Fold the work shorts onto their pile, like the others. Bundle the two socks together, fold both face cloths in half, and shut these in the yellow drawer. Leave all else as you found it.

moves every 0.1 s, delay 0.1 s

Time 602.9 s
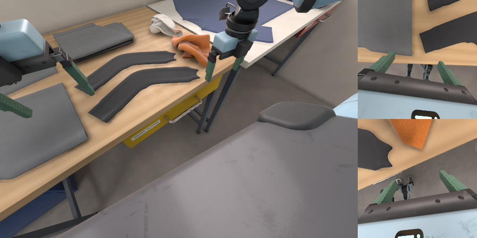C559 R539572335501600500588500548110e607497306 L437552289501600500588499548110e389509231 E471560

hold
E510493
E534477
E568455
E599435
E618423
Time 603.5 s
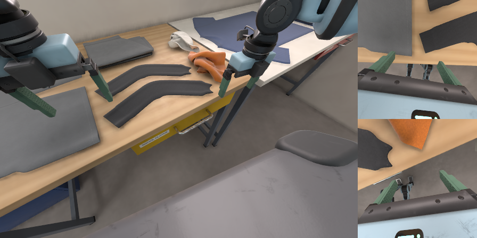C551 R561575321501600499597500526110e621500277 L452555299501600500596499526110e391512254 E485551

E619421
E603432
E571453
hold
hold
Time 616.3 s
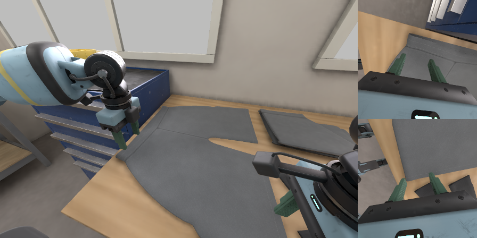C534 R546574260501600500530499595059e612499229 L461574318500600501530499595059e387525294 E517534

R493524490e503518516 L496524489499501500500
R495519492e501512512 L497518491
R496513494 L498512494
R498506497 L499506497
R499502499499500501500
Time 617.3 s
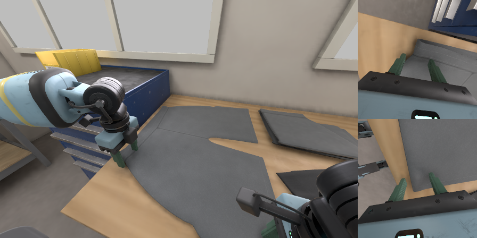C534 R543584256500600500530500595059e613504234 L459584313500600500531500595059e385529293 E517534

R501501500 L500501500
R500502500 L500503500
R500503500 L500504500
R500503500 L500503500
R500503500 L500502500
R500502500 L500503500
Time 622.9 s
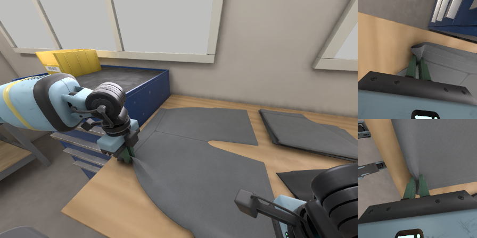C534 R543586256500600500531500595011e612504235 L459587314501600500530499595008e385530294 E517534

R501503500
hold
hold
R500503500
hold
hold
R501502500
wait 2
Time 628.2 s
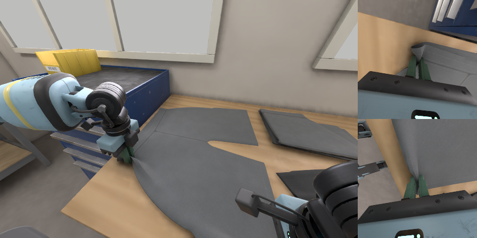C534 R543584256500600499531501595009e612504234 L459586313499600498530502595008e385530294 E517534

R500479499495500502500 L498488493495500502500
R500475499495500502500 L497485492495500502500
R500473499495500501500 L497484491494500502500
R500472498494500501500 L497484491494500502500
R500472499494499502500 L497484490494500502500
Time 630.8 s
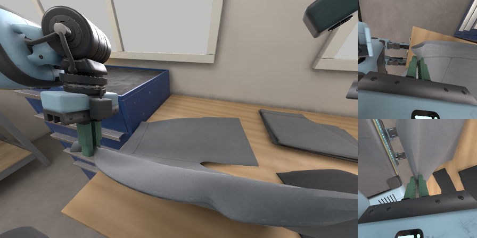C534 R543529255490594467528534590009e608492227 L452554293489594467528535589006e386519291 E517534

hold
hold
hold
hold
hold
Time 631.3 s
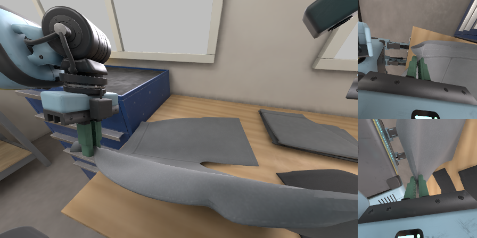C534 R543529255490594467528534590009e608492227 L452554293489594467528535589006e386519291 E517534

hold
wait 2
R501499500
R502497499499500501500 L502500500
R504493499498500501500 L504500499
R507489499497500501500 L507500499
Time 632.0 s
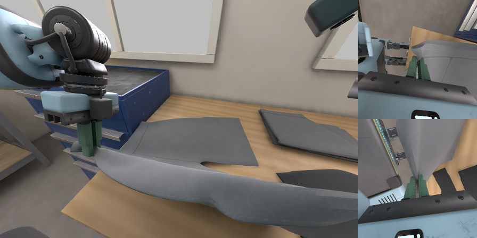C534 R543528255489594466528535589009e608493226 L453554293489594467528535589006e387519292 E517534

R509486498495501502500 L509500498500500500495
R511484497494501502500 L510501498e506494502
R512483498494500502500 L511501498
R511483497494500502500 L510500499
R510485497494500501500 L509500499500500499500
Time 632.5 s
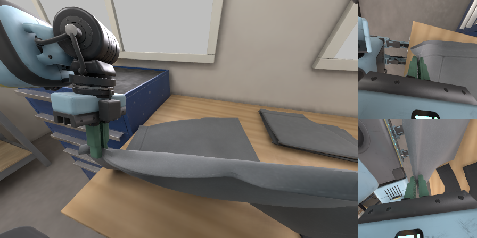C534 R548520254486590458527545585009e609493225 L458555292489594467529535589004e391517294 E517534

R507488498496500501500 L507500499
R505492499497500501500e498496497 L505500499
R503495499
hold
hold
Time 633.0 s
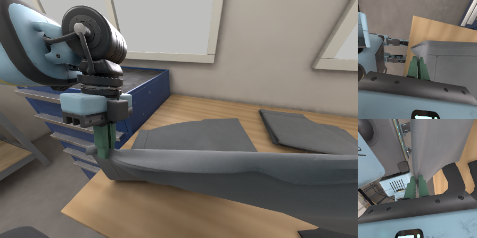C534 R551515253484587453527550582009e609492224 L461555292490594467529534589004e393516294 E517534

hold
hold
hold
hold
hold
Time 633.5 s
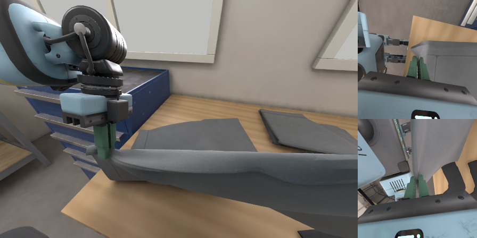C534 R551515253484587453527550582009e609492224 L461554292490594467529534589004e393516294 E517534

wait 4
B503496505
B510490516
B519482529
L501501502500500501500 B526475538
B530471544
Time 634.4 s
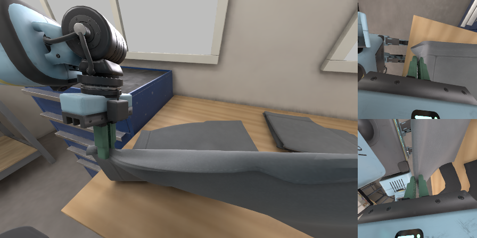C534 R551515253484587453527550582009e611492228 L461555292490594467529534589004e394516294 E517534

B531471546
R500500500 B529473543
B523478536
B516484525
B508493512
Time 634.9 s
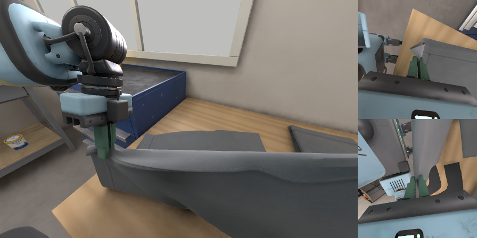C534 R551515253484586452527550582009e609492225 L461555292490594467529535589004e392516294 E517534

hold
hold
hold
hold
hold
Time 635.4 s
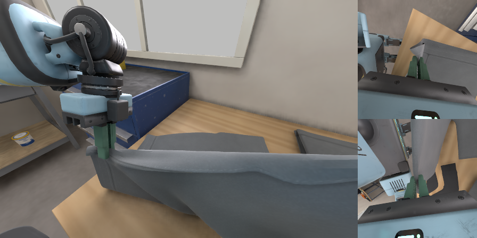C534 R551515253484587453527550582009e609492225 L461555292490594467529534589004e393516294 E517534

hold
hold
hold
R500500500 L500500500500500500500
hold
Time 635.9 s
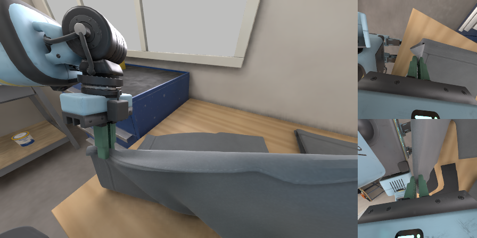C534 R551515253484587453527550582009e609492225 L461555292490594467529534589004e393516294 E517534

hold
hold
hold
hold
hold
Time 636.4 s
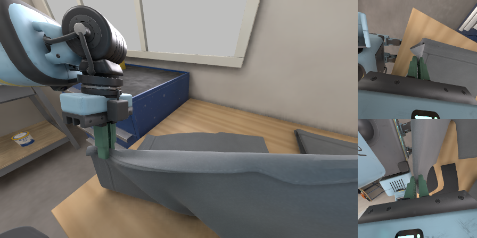C534 R551515253484587453527550582009e609492225 L461555292490594467529534589004e393516294 E517534

hold
hold
hold
hold
hold
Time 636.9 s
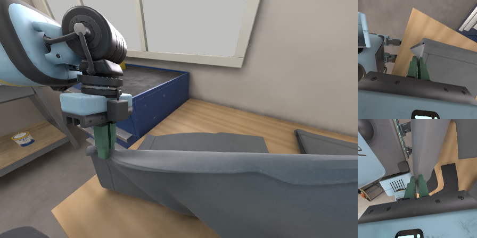C534 R551515253484587453527550582009e609492225 L461555292490594467529534589004e393516294 E517534

hold
hold
hold
hold
hold
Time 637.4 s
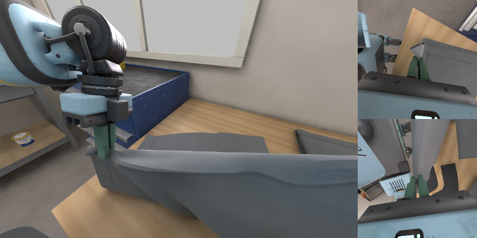C534 R551515254484587453527550582009e609492225 L461555292490594467529534589004e393516294 E517534

hold
hold
hold
hold
hold
R502501503502500499500 L500500502
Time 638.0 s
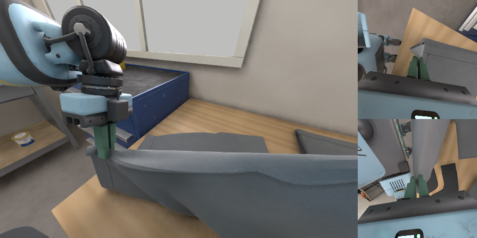C534 R551515254484587453527550582009e609492225 L461555292490594467529534589004e393516294 E517534

R503503507505500498500 L501501504501500501500
R504505512508500497500 L502502506502500502500
R505507515510499497500 L502502508502500503500
R506508518512499496500 L502502509502500503500
R507508519513500496500 L502502509502500503500
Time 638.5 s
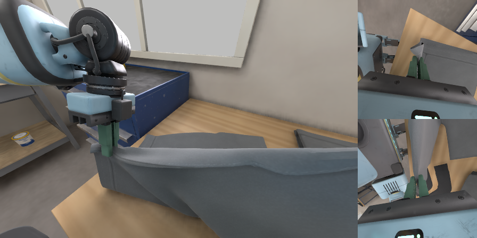C534 R553518259488593464528538588009e609491224 L462555295487594469528533590004e396516296 E517534

R507508520513500496500 L502502510503500502500
R507508520513499495500 L503501510503500502500
R506507519513499496500 L503501509503500502500
R505506517512500496500 L502502508502500503500
R504505512509500497500 L502501506502500502500
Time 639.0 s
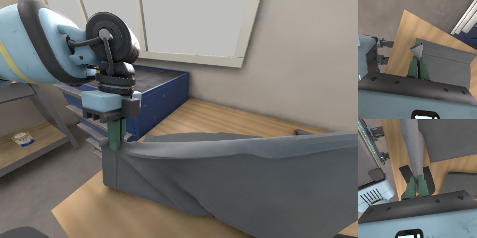C534 R556523270496599487529514595009e609491223 L464556300484595474527530591004e399515298 E517534

R503503509506500498500 L501501505
R502501505503500499500 L500500503501500501500
L500500501
hold
hold
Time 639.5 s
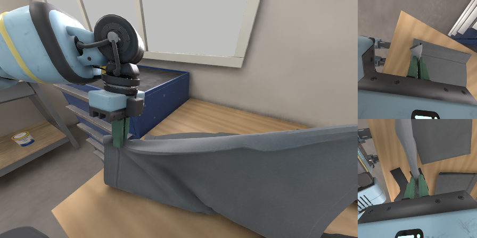C534 R558524273499600495530506595009e610491222 L464556301482595475527529592004e400515298 E517534

hold
L501500500
R502500499 L503500500 B500501502
R505500497501501500500 L505500501500501500500 B499501505
R507500496501502500500 L508500502 B499502508
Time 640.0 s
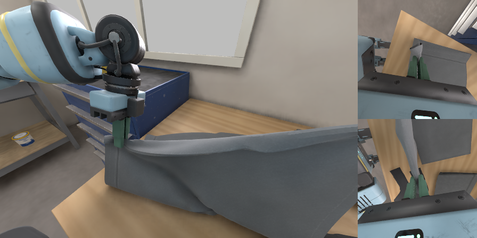C534 R558524273498600495530506595009e610492222 L465556301482595475527529592004e401515298 E517534

R509500494500503500500e508505495 L511500502500502500500e511495503 B499502511
R511500494499503500500 L514500503500503500500 B499503514
R513500493500503500500 L517500503500503500500 B498503516
R514500491500504500500 L519500503500503500500 B498504518
R516499489500504500500 L520500502501504500500 B498504520
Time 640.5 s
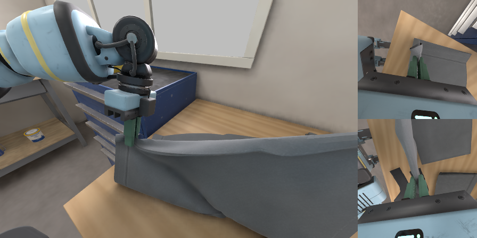C534 R564524269498600495535505594009e615494218 L473557303481595476532530590004e409513301 E517534

R517499489500504500500 L522500503501504500500 B498504522
R518500488500504500500 L523500503500504500500 B498504522
R518500487500505500500 L523500502500505500500 B497505522
R517500488500505500500 L523500501500505500500e524495502 B497505522
R516499487499504500500 L522500501500504500500 B498505523
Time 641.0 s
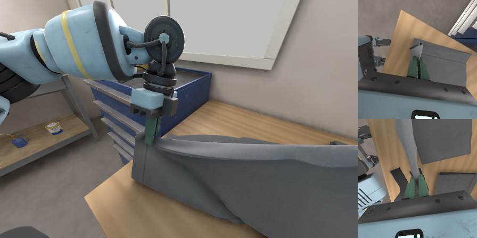C534 R573524263497600496543505590009e620498210 L485557304478595477539530587004e421512303 E517534

R515500488499504500500 L522500501501503500500 B498504521
R514500489500504500500 L521500501501504500500 B498504520
R513500489500503499500 L518500499500504500500 B498503518
R511500490500503500500 L515500499500503500500 B498503516
R509500492500503500500 L513500500500502500500 B499503513
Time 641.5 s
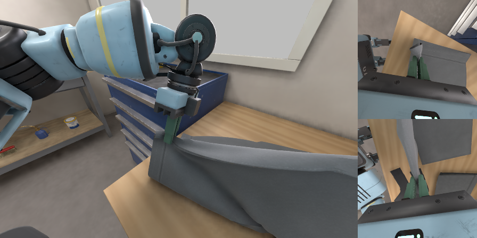C534 R581524257498600495549505587009e624501203 L496556304477595479546530584004e433511304 E517534

R508499494500502500500 L511500500500502500500 B499502510
R505499496 L507500500 B499501507
R503500497500501500500 L504500500 B499501504
L502500500
hold
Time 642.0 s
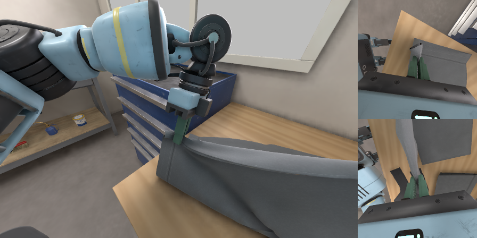C534 R584524254497600496552505585009e626502200 L500556304477595480548529583004e437511305 E517534

hold
hold
hold
hold
R502502504 L501501502
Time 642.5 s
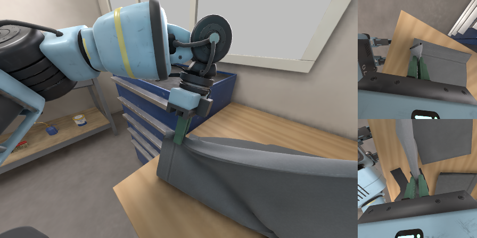C534 R584524254497600496552505585009e626502199 L500556304477595480548530583004e438511304 E517534

R505504508e499498501 L503502504501500501500
R508507513e497496501 L505503507502500501500
R510510517500500500500e496495502 L506504509503501501500
R511512520e496495504 L507505511504501502500
R512513521500500500500e498498507 L507505512504500502500
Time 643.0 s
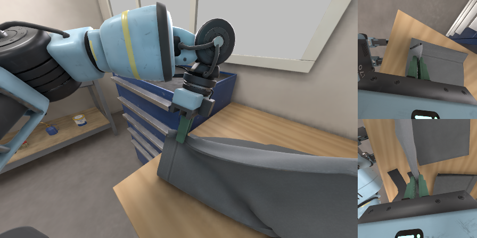C534 R587527260497600495552506585009e624500201 L502558307475595483548528583004e442511304 E517534

R513514521 L507505511504500501500
R513515521499500500500 L507506511504501501500
R511515520 L507505510504501502500
R511515519 L507506510504501502500
R511515518500500500500 L506506509503500501500
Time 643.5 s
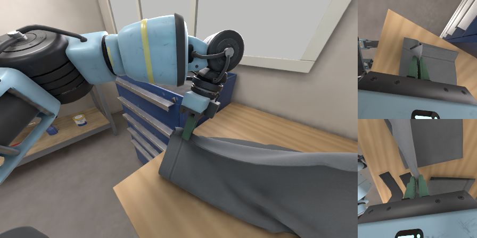C534 R594535271496600493552508585009e624502207 L506561313472595489548524584004e447512304 E517534

R511517518 L506506509503500501500
R510517518499500501500 L505506509504501501500
R510517518 L505506508504501502500
R510518517499500500500 L505506507503500501500
R510519516499500500500 L505507507503500501500
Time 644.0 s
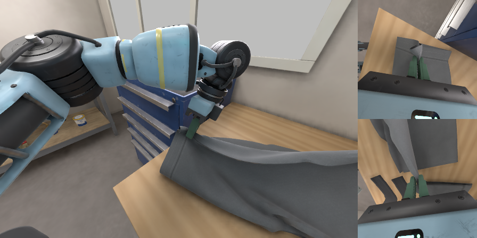C534 R599544281495600492551510585009e624505214 L509564318469595495548520585004e452514304 E517534

R509519516499500501500 L505507507503501501500
R509520515499500501500 L505507507503501501500
R509521515498500501500 L505507507503500500500
R509521515 L504507507503500500500
R509522515499500501500 L504508506503500501500
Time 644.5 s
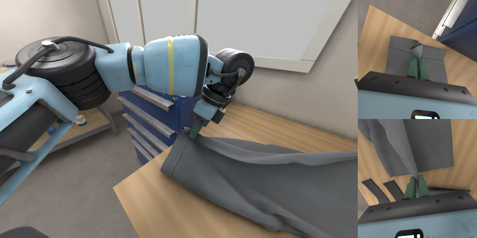C534 R604555290493599488551514585009e623509222 L512568321468595500549516586004e455516304 E517534

R508522514499500501500 L504508505503501501500
R507521512498500500500e500515515 L503507505503501501500
R507519511499500500500 L502507505503500500500
R506515508499500501500 L503506503502500500500
R504511506 L502503502
